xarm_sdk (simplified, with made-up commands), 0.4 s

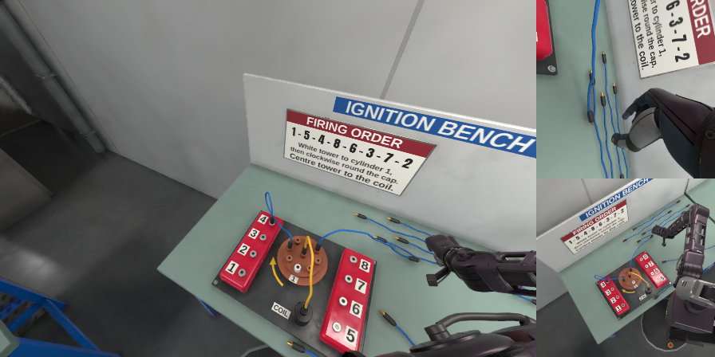R 278 -564 967, -6 -46 -89, 99 -17 2, 16, tips 13 19 104, 13 60 105, 6 36 62, -8 34 56, -18 33 50. Base. Camera 128 -22 1568, 68 -15 -71, -22 -98 0
arm.set_servo_cartesian([277.9, -564.3, 966.5, 179.0, 27.5, 79.9])
arm.set_gripper_position(172)
arm.move_thumb(12.8, 19.1, 104.3)
arm.move_index(12.8, 59.9, 105.1)
arm.move_middle(5.6, 36.3, 62.2)
arm.move_ring(-8.0, 34.0, 55.9)
arm.move_little(-17.7, 33.1, 50.4)
base.move(0.0, 0.0, 0.0)

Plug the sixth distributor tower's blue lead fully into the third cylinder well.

arm.set_servo_cartesian([283.3, -588.1, 934.9, 180.0, 25.1, 71.6])
arm.move_thumb(12.8, 18.4, 104.2)
arm.move_index(12.8, 59.9, 105.0)
arm.move_middle(5.6, 36.3, 62.3)
arm.move_ring(-8.0, 34.0, 56.0)
arm.move_little(-17.6, 33.1, 50.5)
base.move(-0.2, -0.1, 0.0)
